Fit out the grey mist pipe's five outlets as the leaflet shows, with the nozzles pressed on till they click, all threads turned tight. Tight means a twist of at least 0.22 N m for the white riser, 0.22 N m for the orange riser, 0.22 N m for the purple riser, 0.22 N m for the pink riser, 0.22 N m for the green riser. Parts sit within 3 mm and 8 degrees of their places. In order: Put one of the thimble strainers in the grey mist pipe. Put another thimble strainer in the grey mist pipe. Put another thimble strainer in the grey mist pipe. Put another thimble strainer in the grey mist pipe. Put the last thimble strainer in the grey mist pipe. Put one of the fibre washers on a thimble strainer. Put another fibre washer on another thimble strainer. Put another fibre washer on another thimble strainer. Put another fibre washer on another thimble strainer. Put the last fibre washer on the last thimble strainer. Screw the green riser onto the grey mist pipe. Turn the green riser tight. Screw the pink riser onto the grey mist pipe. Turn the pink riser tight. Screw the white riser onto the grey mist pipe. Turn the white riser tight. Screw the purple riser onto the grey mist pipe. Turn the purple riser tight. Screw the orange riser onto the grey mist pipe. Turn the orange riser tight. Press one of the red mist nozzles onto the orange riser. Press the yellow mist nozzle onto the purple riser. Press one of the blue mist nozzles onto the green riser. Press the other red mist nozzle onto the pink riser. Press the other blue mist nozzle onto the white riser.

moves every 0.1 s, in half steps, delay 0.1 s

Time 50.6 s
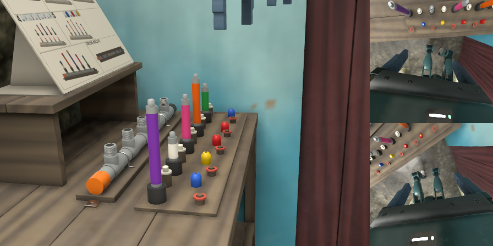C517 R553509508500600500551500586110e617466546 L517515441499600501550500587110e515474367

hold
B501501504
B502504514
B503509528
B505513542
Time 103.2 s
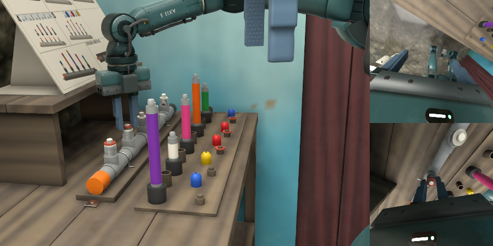C517 R461572472500600500587499549024e526500506 L515515351499600500497500600110e556479292

hold
hold
R500502500500498500515
hold
R500500500500500500500
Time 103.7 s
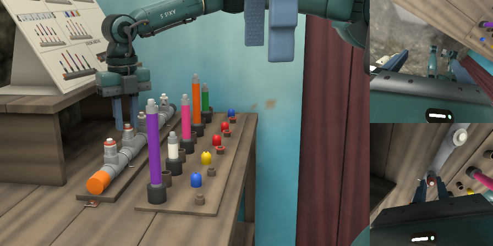C517 R461573472500600501587500550030e526500506 L515515351499600500497500600110e557479292

hold
hold
R500500498
hold
hold
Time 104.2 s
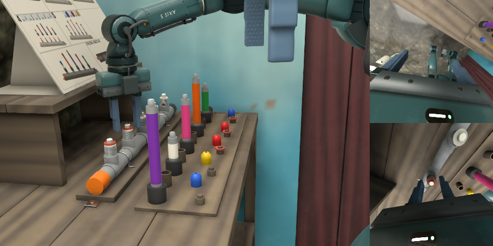C517 R461573472500600501587499550039e526500506 L515515351499600500497500600110e557479292

hold
R502482500
R508464498
R528458495
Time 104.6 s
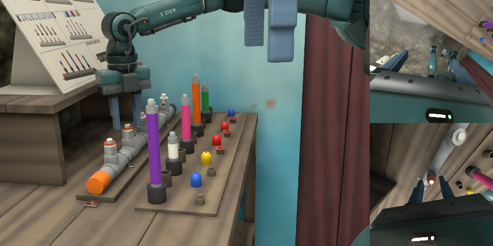C517 R461570472500600500587500550039e526500506 L515515351499600500497500600110e557479292

R551466489
R573478486e535474541
R590492488e540478546
R596508495
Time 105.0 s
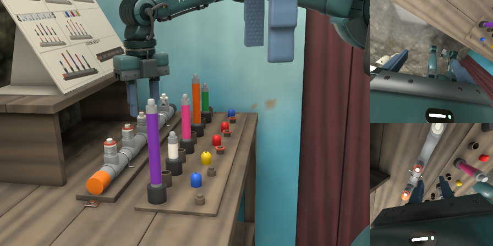C517 R474564469500600501587500550039e531494513 L515515351499600500497500600110e556479292

R595520501
R593528510
R588534515
R584542522
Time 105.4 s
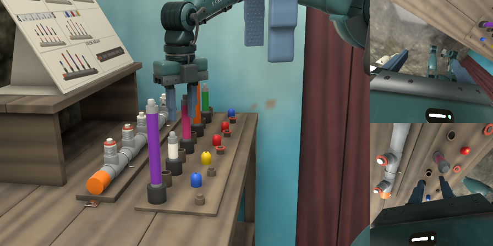C517 R495568470500600500587500550039e541494524 L515515351499600500497500600110e556479292

R581548527e549520539
R569554528e543522532
R553556524e533524525
R531550515
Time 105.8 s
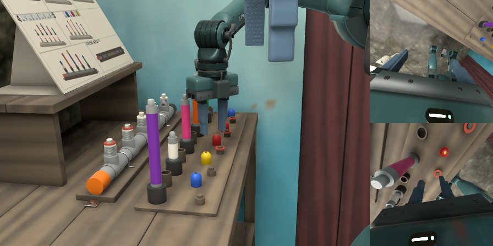C517 R511579476500600500587500550039e552499532 L515515351499600500497500600110e556479292

R512536507
R503520503e500516502
R500508500e503516503
Re500510500
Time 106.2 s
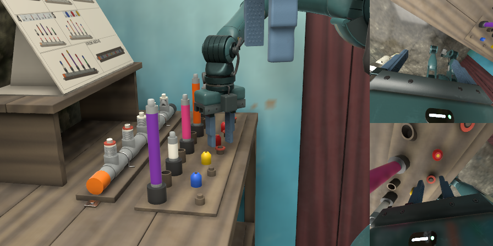C517 R514586477500600500587500550039e554503534 L515515351499600500497500600110e556479292

hold
hold
hold
hold
R500508500
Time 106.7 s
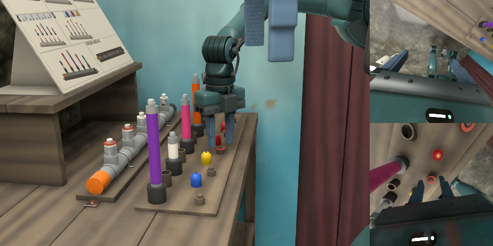C517 R514586477500600500587500550039e554504534 L515515351499600500497500600110e556479292

R498514500
R498514500
R500510500
hold
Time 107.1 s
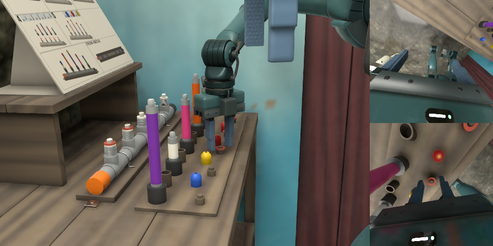C517 R514588477500600500587499550039e554505534 L515515351499600500497500600110e556479292

hold
R500500500500500498483
hold
hold
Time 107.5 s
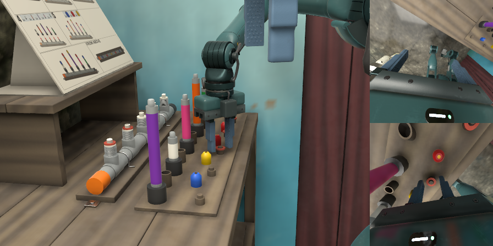C517 R514589477501600500587499550038e553505534 L515515351499600500497500600110e556479292

hold
hold
hold
R499478502
R497454505
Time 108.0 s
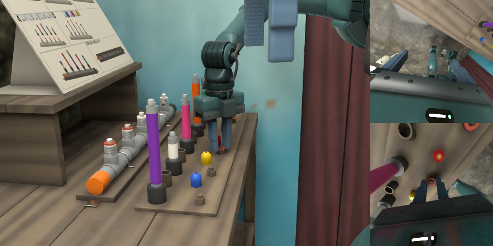C517 R514589477501600500587499550024e553505534 L515515351499600500497500600110e556479292

R492432518
R484420535
R472422546
R462432553
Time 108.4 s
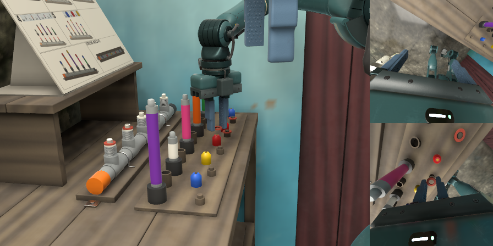C517 R512575482501600500587499550024e559502537 L515515351499600500497500600110e556479292

R448440554
R434450548e485480491
R418464533500500502500e461472477
R408478519e444476467
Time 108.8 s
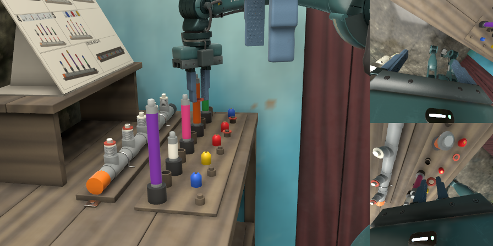C517 R500561493501600500587499550024e560499537 L515515351499600500497500600110e556479292

R403492510
R403506506
R408520504
R418530502
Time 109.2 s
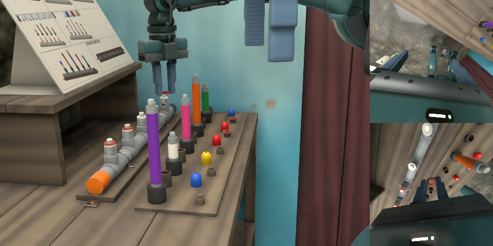C517 R480559496501600500587499550024e546496528 L515515351499600500497500600110e557479292

R445536502
R471538501
R488528501
R496516501
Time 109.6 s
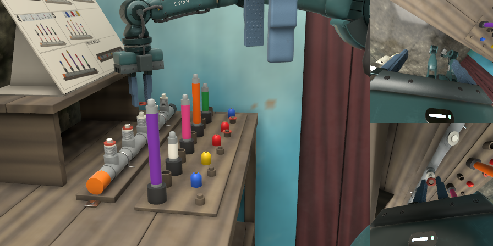C517 R467566496501600500587499550024e537499520 L515515351499600500497500600110e556479292

R500508500
hold
R502502500
hold
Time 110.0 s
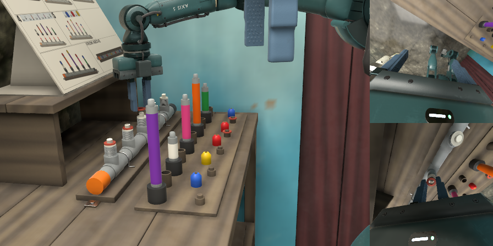C517 R466568496500600500587500550024e536500520 L515515351499600500497500600110e556479292

hold
hold
R500504502
R500508502
R500512502
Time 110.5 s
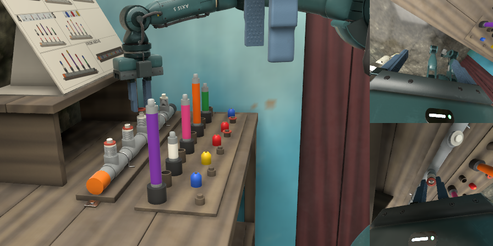C517 R467569496500600500587500550024e536500520 L515515351499600500497500600110e556479292

R500514500
R500514500
R500512500
R500508500
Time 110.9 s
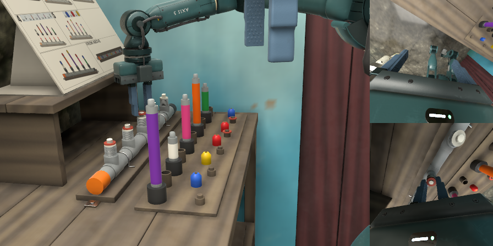C517 R467572497500600500587500550024e536501520 L515515351499600500497500600110e556479292

hold
hold
R502500500500500500515
hold
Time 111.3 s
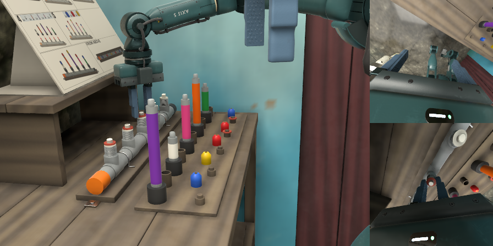C517 R467572497500600500587500550024e536502520 L515515351499600500497500600110e556479292

R500500500
hold
hold
hold
R502482500
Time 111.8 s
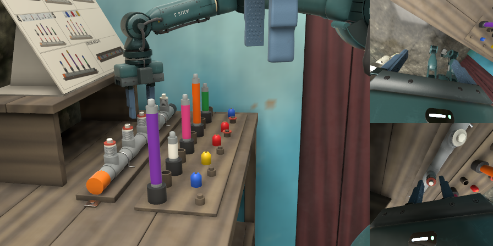C517 R467572497500600500587500550039e536502520 L515515351499600500497500600110e556479292

R508464500
R533456502
R561460503e547474538
R583472502
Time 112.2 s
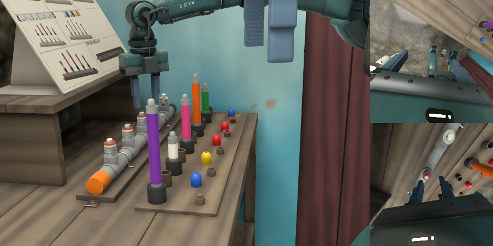C517 R472565497500600500587500550039e539499523 L515515351499600500497500600110e556479292

R595486501
R601502501
R602512503
R601522508
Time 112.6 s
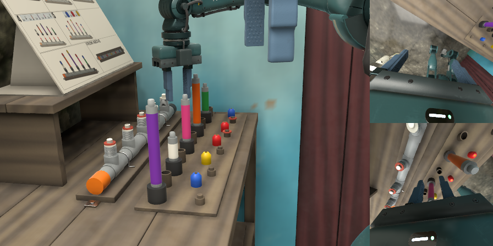C517 R493563497500600500587500550039e555498534 L515515351499600500497500600110e556479292

R598532513
R588542523
R577552534
R557564539501500498500
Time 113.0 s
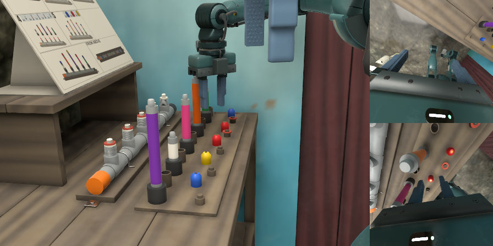C517 R511569500500600500587500550039e573505542 L515515351499600500497499600110e556479292

R540570537
R522560523
R509540510
R500520502
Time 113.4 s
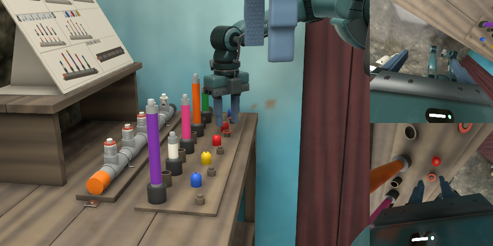C517 R521583507501600501587499550039e583510544 L515515351499600500497500600110e557479292

R498508500
hold
hold
hold
R500508500
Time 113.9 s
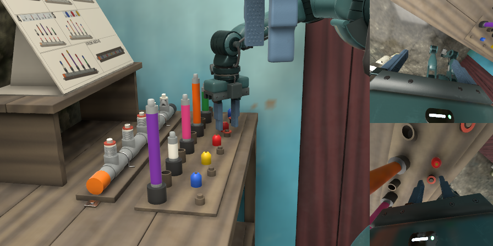C517 R521586508501600501587499550039e583510544 L515515351499600500497500600110e557479292

R500516498
R500516500
R500510500
R500506500
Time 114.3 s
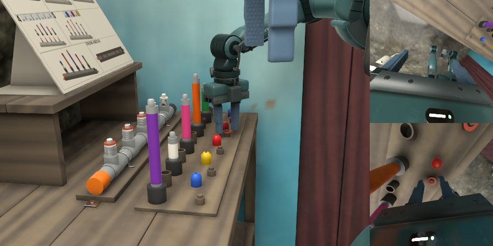C517 R521588508501600501587499550039e582510544 L515515351499600500497500600110e556479292

hold
hold
R500498500498500500483
hold
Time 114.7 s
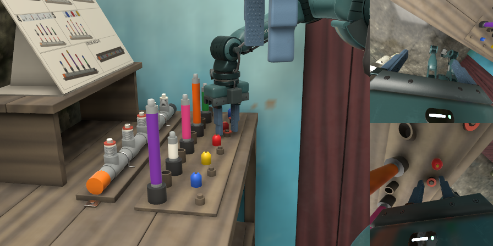C517 R521589508501600501587499550039e581510544 L515515351499600500497500600110e556479292

hold
hold
hold
hold
R500476498
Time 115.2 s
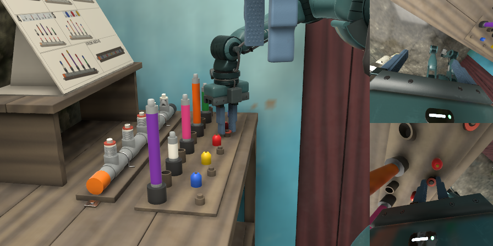C517 R521589508501600500587499550024e582511544 L515515351499600500497500600110e556479292

R495450497
R485426489
R471414483
R454416474
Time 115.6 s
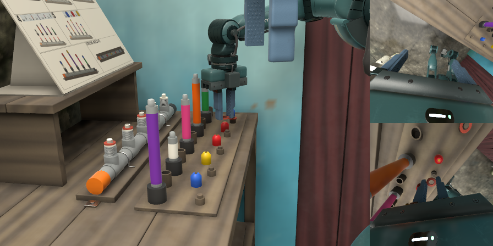C517 R518576506500600500587500550024e583510544 L515515351499600500497500600110e556479292

R439424470e430462483
R423438474e420456477
R412452485e420458470
R406468503
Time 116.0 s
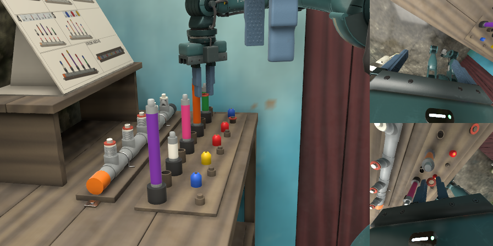C517 R504561500501600500587499549024e569503541 L515515351499600500497500600110e556479292

R405480524
R413496547
R419510564
R429524571
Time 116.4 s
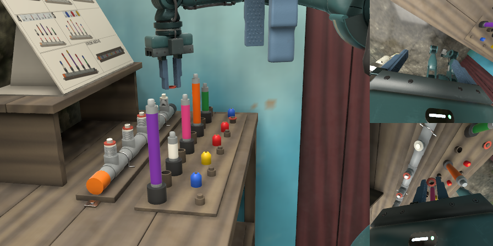C517 R484557507501600500587499549024e554498534 L515515351499600500497500600110e557479292

R444536572
R464542552
R481542532
R493530514
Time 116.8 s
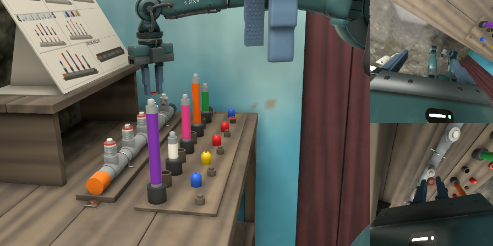C517 R473565519501600499587499550024e547500529 L515515351499600500497500600110e557479292

R499516504
R500508502
hold
hold
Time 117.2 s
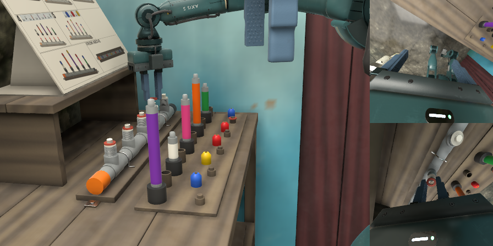C517 R472568521501600500587499550024e546502529 L515515351499600500497500600110e557479292

R500502500
hold
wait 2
R500502500
R500506500
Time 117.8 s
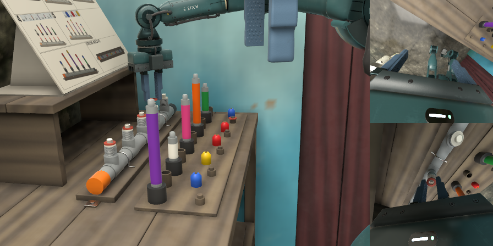C517 R472568521501600500587499549024e546502529 L515515351499600500497500600110e556479292

R500512500
R502516500
R502516501
R500512502
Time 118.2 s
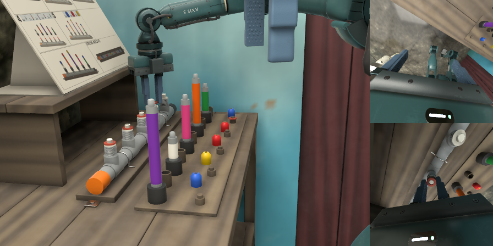C517 R472571521501600500587499550024e546503529 L515515351499600500497500600110e556479292

hold
R500502500
hold
R500500500
hold
R500500500500500500515
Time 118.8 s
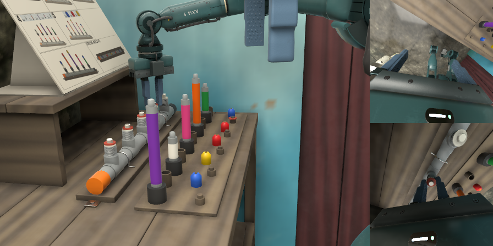C517 R472572521501600500587499550024e546504529 L515515351499600500497500600110e557479292

hold
hold
hold
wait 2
R502482500
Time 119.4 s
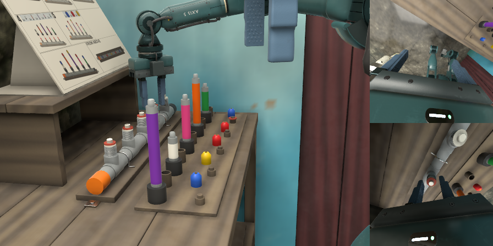C517 R472572521501600500587499550039e546504529 L515515351499600500497500600110e556479292

R509464502e510482506
R529458507e532478519
R551464516
R574482523
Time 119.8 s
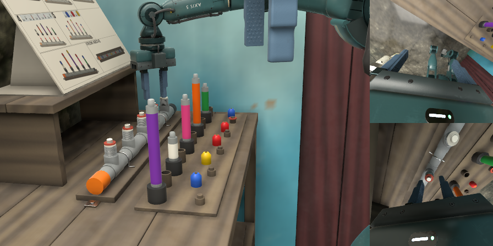C517 R475566521501600500587499550039e549501531 L515515351499600500497500600110e556479292

R589498527
R592514529
R592524529
R591532527
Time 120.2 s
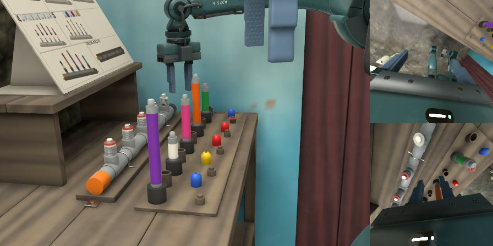C517 R493565527500600500587500549039e567503540 L515515351499600500497500600110e556479292

R589536527
R589540527
R585542526
R576548524e576530498
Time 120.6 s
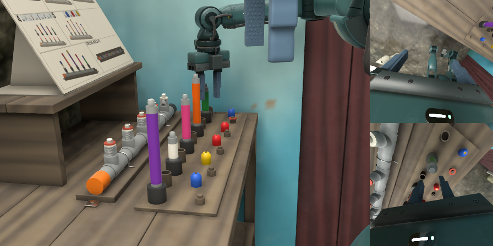C517 R513573533500600500587500550039e587510544 L515515351499600500497500600110e556479292

R565552521
R540546513
R520536505
R505520503502500500500
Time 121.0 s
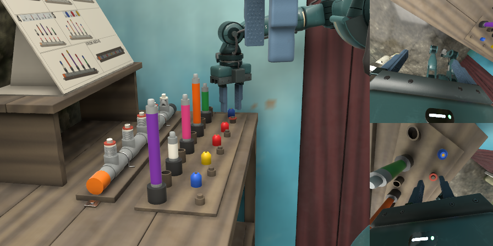C517 R527583537500600500587500550039e601515544 L515515351499600500497500600110e556479292

R500508502
hold
hold
hold
R500508500
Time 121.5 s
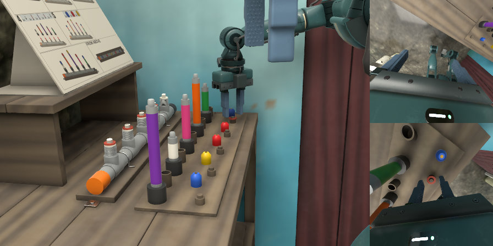C517 R528586538501600501587499550039e601515544 L515515351499600500497500600110e557479292

R500516500
R500516500
R500510500
hold
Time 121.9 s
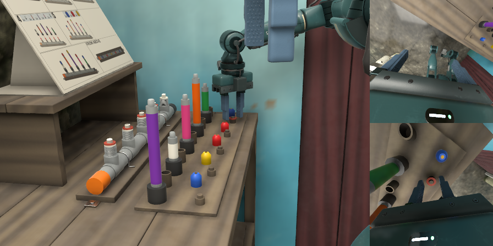C517 R528588538501600500587499550039e600515544 L515515351499600500497500600110e556479292

hold
R500500500500500500483
hold
hold
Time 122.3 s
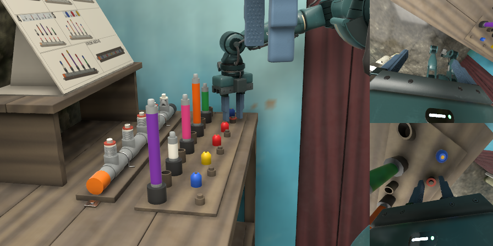C517 R528589538501600500587499550032e600515544 L515515351499600500497500600110e556479292

hold
hold
hold
R495476497
R486452493
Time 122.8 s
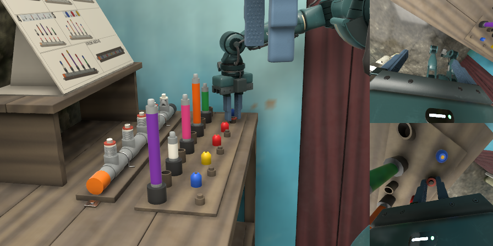C517 R528589538501600500587499550024e600515544 L515515351499600500497500600110e556479292

R467436484
R444428475
R428428475
R419434481
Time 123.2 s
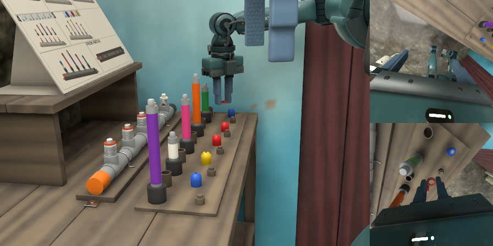C517 R519574534501600501587499550024e594513544 L515515351499600500497500600110e557479292

R412442493
R409452506e411462483
R406466521
R404476538
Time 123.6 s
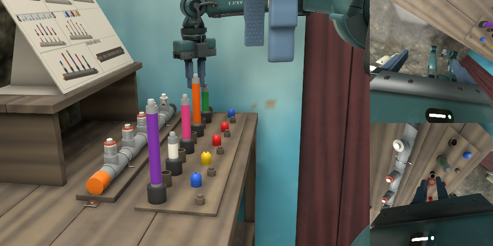C517 R499562533501600500587499549024e575506543 L515515351499600500497500600110e557479292

R411500547
R420520549
R446534538
R471540524
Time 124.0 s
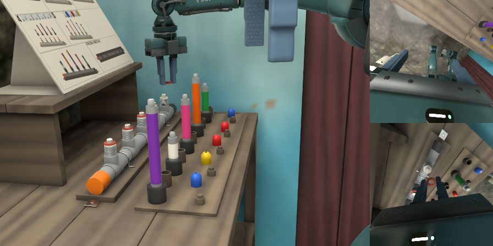C517 R480563543501600500587499549024e556501535 L515515351499600500497500600110e557479292

R488530511
R497518503
hold
R502504501
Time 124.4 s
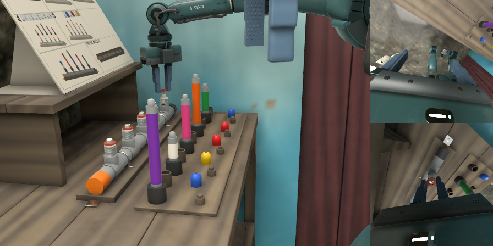C517 R478568545501600501587499549024e551503533 L515515351499600500497500600110e557479292

hold
hold
hold
R500504500
R502508501
